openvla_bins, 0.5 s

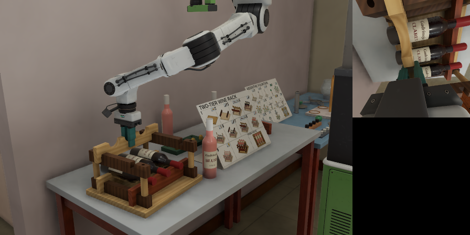R -178 94 1351, 2 96 27, 80 15 -58, 18. Base. Camera 619, -3 -96 -27

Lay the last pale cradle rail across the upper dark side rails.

130 146 133 128 128 128 0 128 128 128
